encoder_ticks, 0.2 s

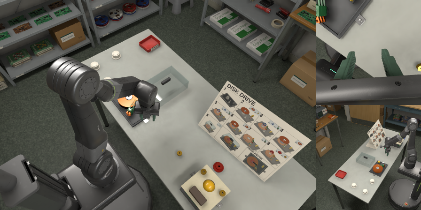R joints -20 17 115 1 47 -27, 373 50 133, 0 1 -100, 73 -69 -1, 48. Torso joints 492. Base. Camera 81 -389 1100, 33 41 -85, 79 -62 1
1816,2245,3361,2059,2584,1744,48,492,0,0,2048

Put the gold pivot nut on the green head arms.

1933,2284,3362,2047,2547,1544,48,492,0,0,2048
